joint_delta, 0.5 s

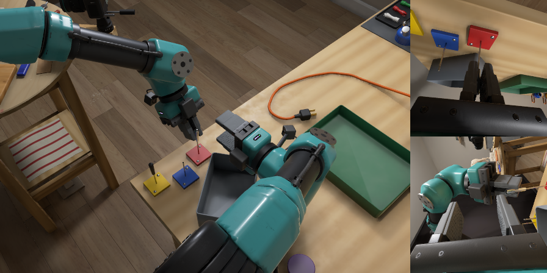R joints -3 56 69 75 76 148, 719 4 159, 0 100 0, 0 0 -100, 54. L joints -10 47 81 13 51 92, 697 96 82, -1 -50 -87, 100 0 -1, 9. Camera 362 -369 810, 38 47 -79, 73 -68 -6

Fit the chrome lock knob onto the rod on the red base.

L504508503502490493491
